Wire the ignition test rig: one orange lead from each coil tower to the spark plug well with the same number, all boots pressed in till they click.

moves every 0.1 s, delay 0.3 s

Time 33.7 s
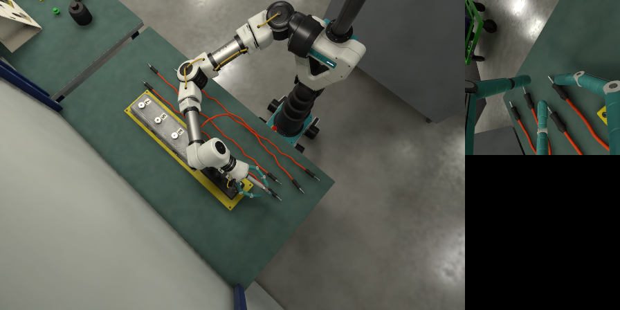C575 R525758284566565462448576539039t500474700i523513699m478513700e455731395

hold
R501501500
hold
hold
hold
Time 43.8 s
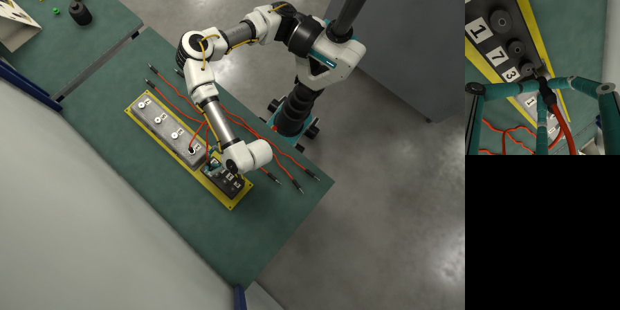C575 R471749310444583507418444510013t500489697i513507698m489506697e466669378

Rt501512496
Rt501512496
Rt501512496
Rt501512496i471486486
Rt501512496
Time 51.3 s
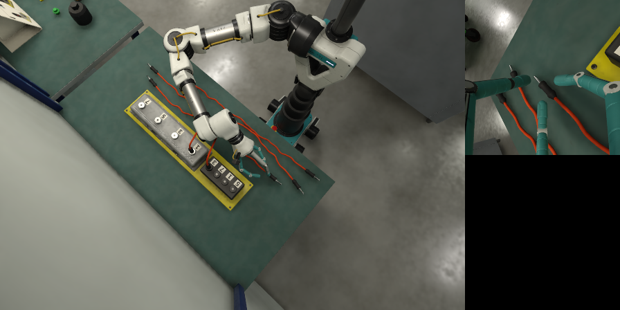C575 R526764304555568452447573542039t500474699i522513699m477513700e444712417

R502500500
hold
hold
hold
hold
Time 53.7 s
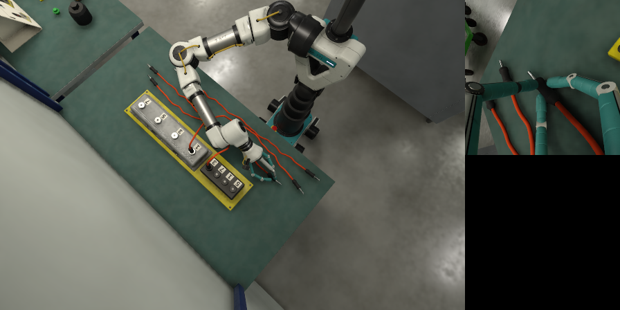C575 R537780302558564450451577542015t500486697i514505698m488505698e447723412

R502499500
R502498500
R502497500
R502497500
R502497500m511498497
R501496500
R501494500i489497497m511497497
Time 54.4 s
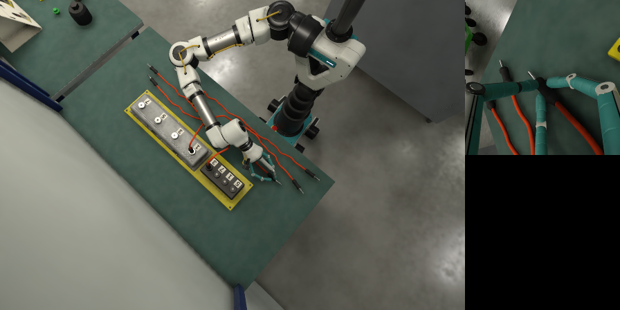C575 R537780302558565450451576542014t500487698i514505698m488505698e447723412

R501491500t500503499
R502485501
R502482501i488497496
R502484501
R502490500
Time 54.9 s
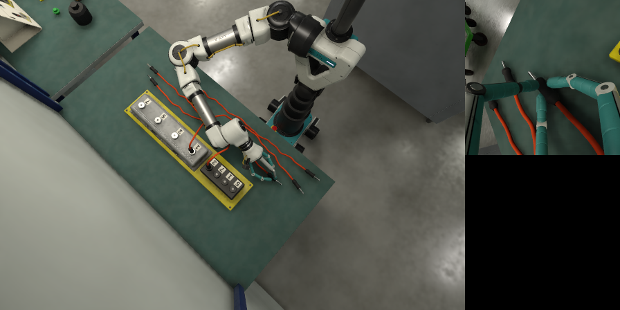C575 R537778302558564450451576542014t500488697i514506698m488506698e447722412

Rm512497496
hold
hold
R502493500500499503500t500505499i485495495m515495495
R502487500501499507500t500512496i476489490m524490490
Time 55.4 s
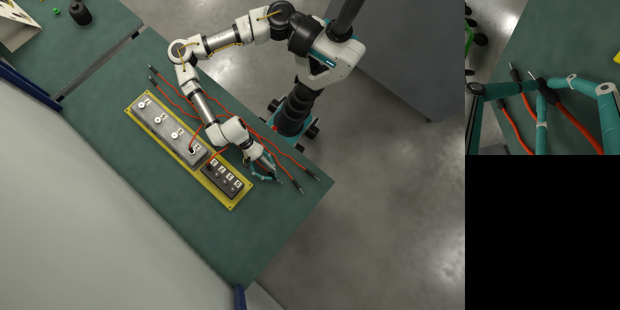C575 R537774302558565450451576542014t500488697i514506698m488506698e447720412

R501479500502498511500t500515494i472487487m528487486
R500475500504497515500i471487487m529487486
R497471500505497519500
R494468501506496521500
R490468501506496523500t500512496m529488487e508448474
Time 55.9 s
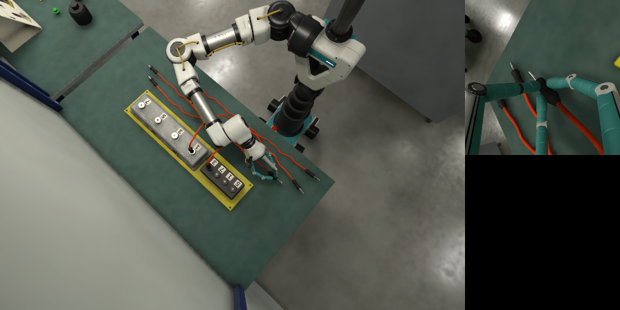C575 R537770302554569452445572542011t500491696i513506698m489505698e446716410

R487468502507495523500i470488487e510448476
R484470502508495523500
R481472503508494523500
R478475504509494523500
R475476504509494523500m530489486
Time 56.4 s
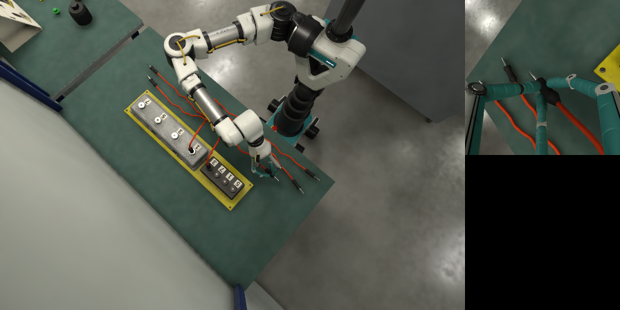C575 R532760303534585460425550543011t500491696i513506698m489505698e449697399

R473477504509494522500
R471479504509494522500
R469481505510494522500t500511496i470489486m530490486
R467483506511494522500i469489486
R466483505511494522500
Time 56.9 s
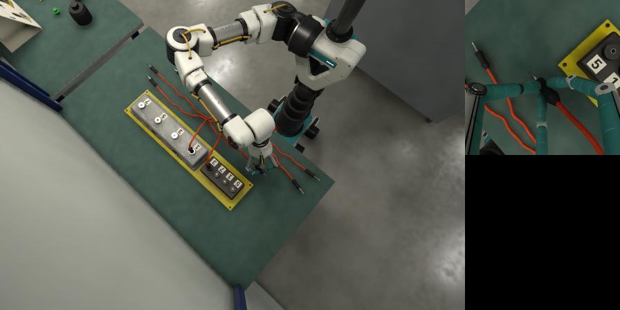C575 R520751305509596473410520540011t500491696i513506698m489505698e454680391

R466484504511493521500m531490486
R465486504512493521500e517476489
R465487502512494521500
R464488501513494521500i469490486
R465489498513494521500
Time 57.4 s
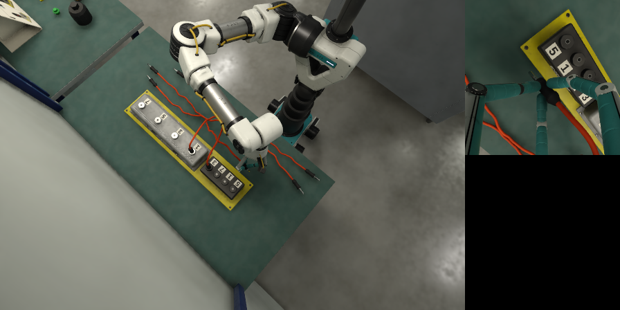C575 R505745308482597486406488532011t500491696i513506698m489505698e461669387

R466493494513494520500
R468498489512495518500m532491486
R472507483510496515500t500510497
R477515480508497512500i468489486
R485521483506498509500
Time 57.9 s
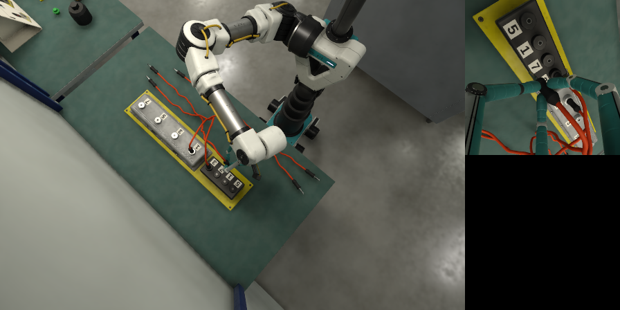C575 R488741308457590500411458519011t500491696i513506698m489505698e468662381

R491522489m531492486
R497515495i469489486
R500508499
Rt500509497m532493486
hold
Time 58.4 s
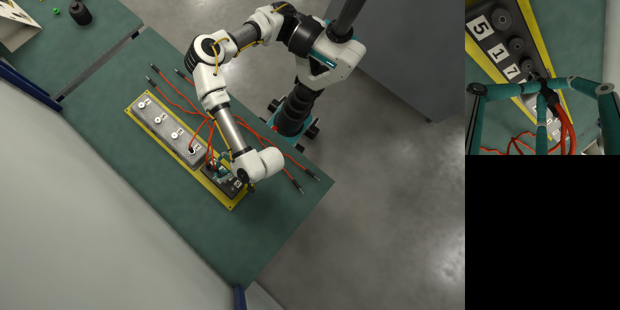C575 R480747303445583508418445512011t500491697i513507698m488505698e475664371

hold
R501499500
hold
Rt500508497
Rm532494486
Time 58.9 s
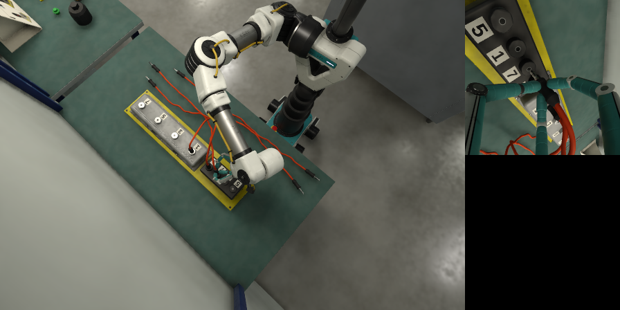C575 R479749302445583507418444511011t500491697i513507698m488505698e475665371

hold
hold
Rt500508498m533494486
hold
hold
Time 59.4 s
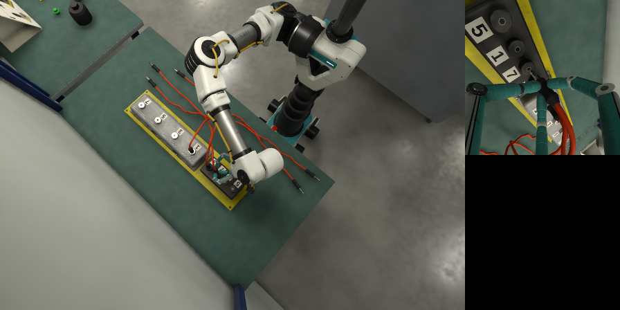C575 R479749302445583507418444512011t500491697i513507698m489505698e475665371

hold
Rt500507497
hold
Rm533495485
hold
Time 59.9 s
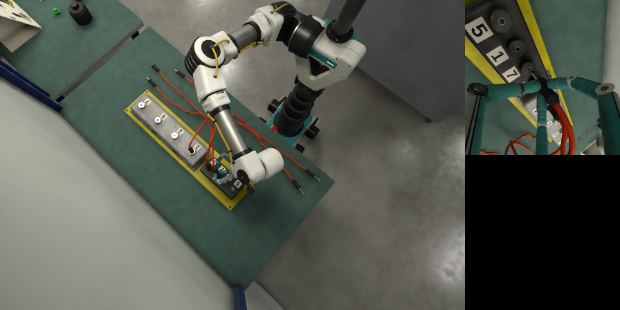C575 R479749302445583507418444512012t500491697i513507698m489506698e475665371

Rt500507498i470489486
Ri469489486
Ri470489486m534495485
hold
Rt500506498i469489486
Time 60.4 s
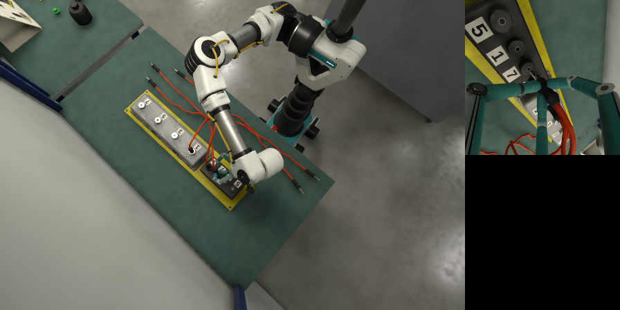C575 R479749302445583507418444512012t500491697i513507698m489506698e475665371

hold
Ri469490486
hold
Rm533494485
hold
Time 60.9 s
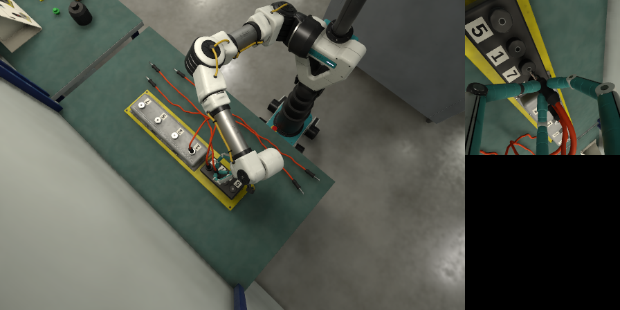C575 R479749302445583507418444512012t500490697i513506698m489506698e475665371

hold
hold
R502499500501500501500i468491486
R502501500502500503500
R502503500504499505500
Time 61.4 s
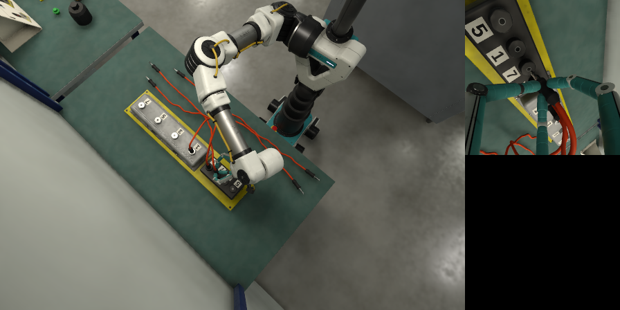C575 R479749302445583507418444512012t500490697i513506698m489506698e475665371

R502505500505500507500
R502505500506500507500
R502506500t500505499
R502506500503500503500
R501507500
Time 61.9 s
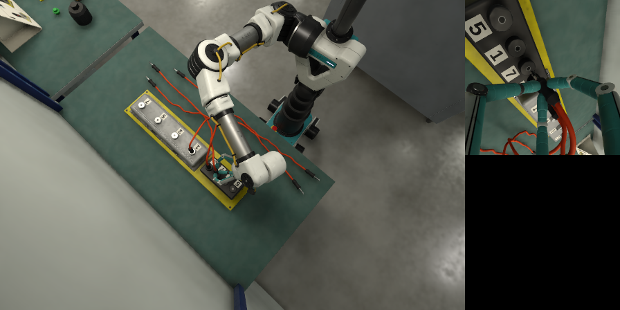C575 R479750302440580510421440509012t500490697i513506698m489506698e477666368

R501507500
R501508500
R501510500
R501512501m533494485
R501513501i468492486
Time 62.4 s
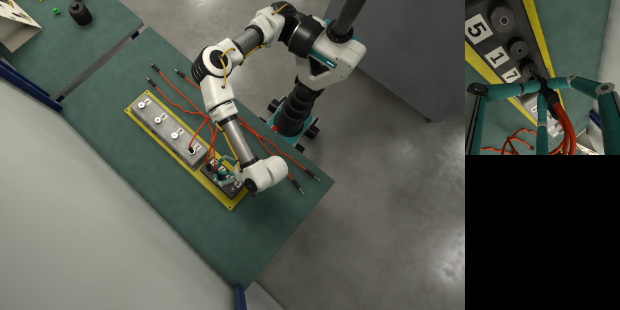C575 R479753302438577513423437507012t500490698i513506698m489506698e480668365

R501514501
R501516500
R500517500
R500518500
R499521500
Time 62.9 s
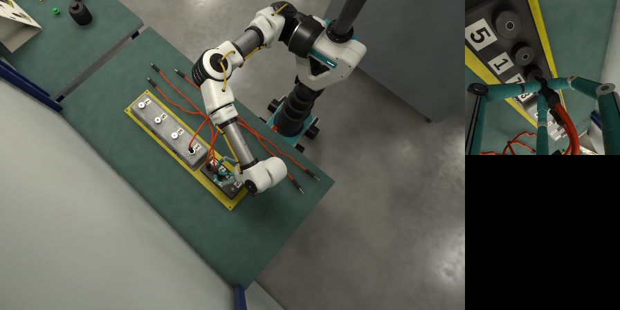C575 R479757303438577513423437507012t500491697i513508698m489506698e479670364

R498522500t500501500
R499517501
Rt500510495i474481489m526482488
hold
R497512501
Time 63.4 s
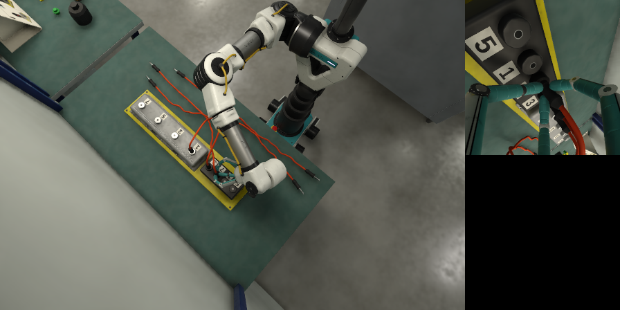C575 R479762302437577513424436507013t500495696i512512697m488511698e480673363

hold
hold
R499502501500500500500
R501497500t500504498i480485492m520487492
R501496500t500502499i493495498m507496498
Rt500501499i500502500m500502500
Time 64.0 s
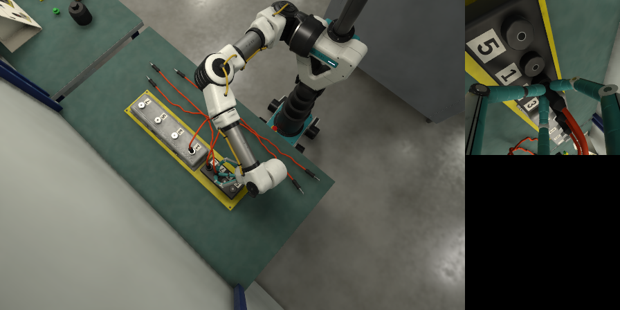C575 R480763302437576512424436507010t500498693i513511697m488509697e480674362

R502498501500500500500t500501499i501502500m499502500
Rt500500499i501502500m499502500
Rt500499500i501502500m499502500
Rt500497500i503503500m497503500
Rt500497501
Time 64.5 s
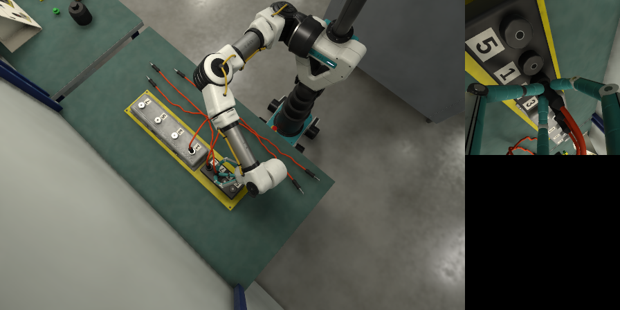C575 R480762302437576513424436507013t500496693i514511698m486509698e480673362

Rt500498500i501501500m499501500
Rt500492503i501499501m499500501
R503498500t500487504i503499501m496500501
R509492499t500486504i504499501m495501501
R516485498499500499500t500485505i504500501
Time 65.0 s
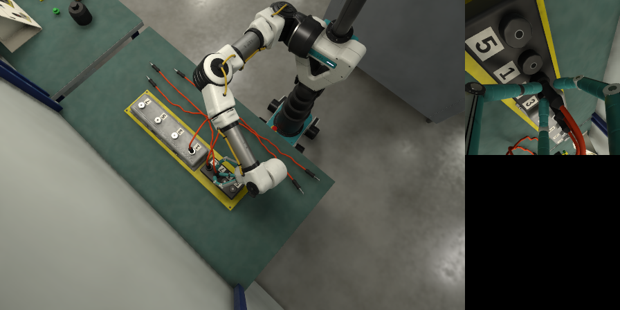C575 R480762302437576513424436507021t500492694i517514698m483512698e480673362

R527476496496501497500
R536469496493502495500t500497501m499500500
R544468497490504491500i501500500
R548469498486505488500e499484508
R548474499484507485500e493487512
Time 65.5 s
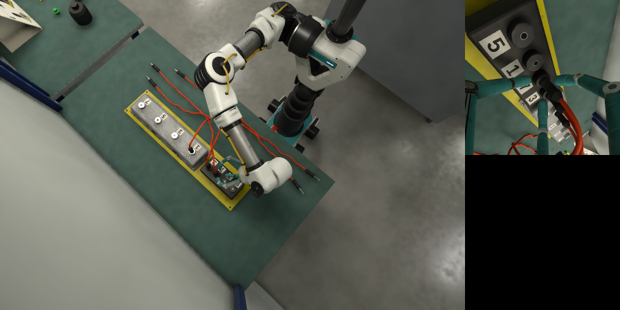C575 R485757301438578511423437509038t500474700i522513700m479513699e481671362

R546479500483507484500
R542484501483508483500
R539489501484508483500
R536491501484509482500
R535493502485508482500
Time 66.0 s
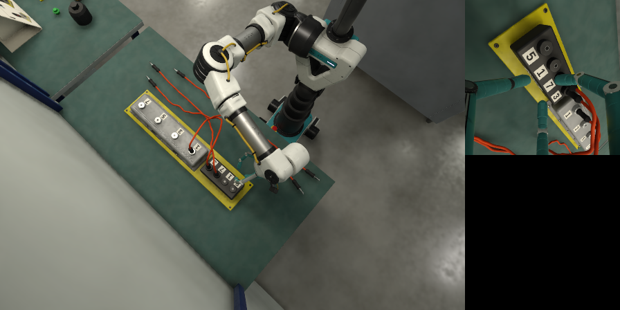C575 R504747300453588499415455526039t500474700i523513700m478513699e481665365

R534495502485508481500
R533497503485508481500
R532499503486509481500
R531500503486509480500
R531502503487508480500
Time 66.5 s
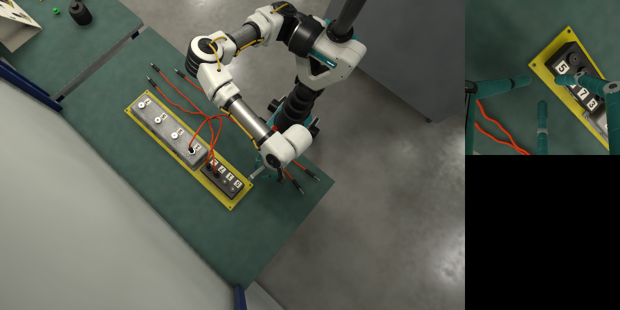C575 R519745299474595483411484543039t500474700i523513700m478513699e474666371

R530503503487508479500
R529505503488508479500
R528507502488508479500
R527510502489508479500e480527517
R526513502489508478500e480528519
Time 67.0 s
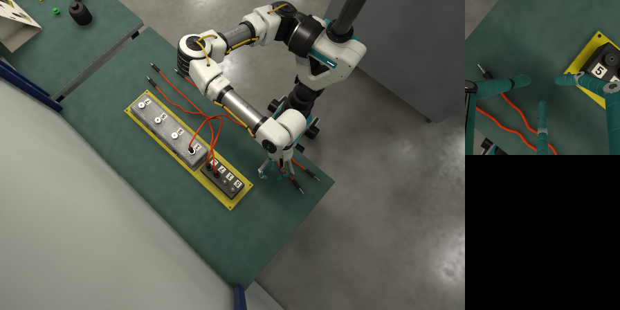C575 R533746299497594466417517553039t500474700i523513700m478513699e466672378

R525516503490507478500e479533520
R524520503490507478500
R522525503491507478500
R520530502491507477500
R516534502492506478500
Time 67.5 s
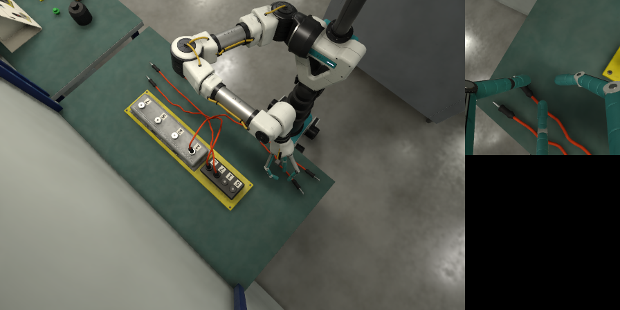C575 R544750299519585451433548557039t500474700i523513700m478513699e458682384

R513536502493505480500
R508535502494503484500
R506532502495502487500e493539521
R503522502497502492500
hold
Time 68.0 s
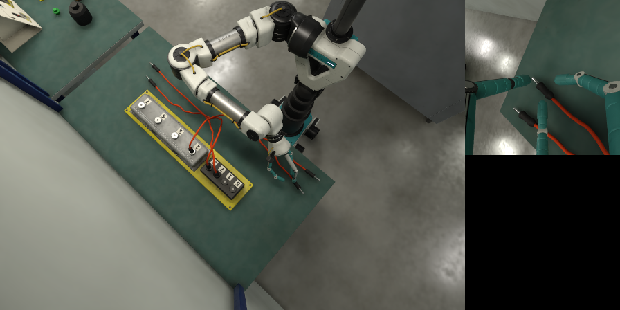C575 R552762299538571440455571555039t500474700i523513700m478513699e452701391

hold
hold
R502500500
hold
hold
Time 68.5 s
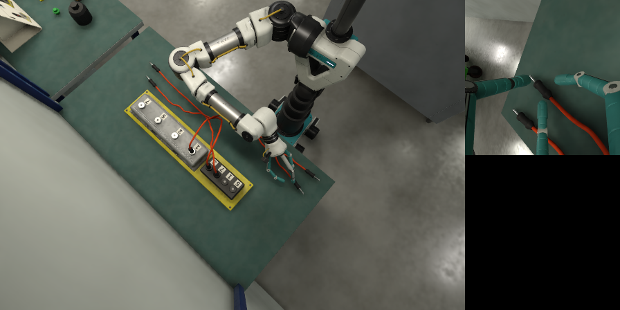C575 R553768299543565437464576553039t500474700i523513700m478513699e450711396

hold
R502500500
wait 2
R509502497t500502500i498498500m501499500
R516506494500499500500t500506498i492495498m507496498
R524511490t500501500i498499500m501499500
R526516488500499500500t500505499i494497498m506497499
R524519490t500498501i503502501m498501501
R520520492t500501501i499499501m500500501
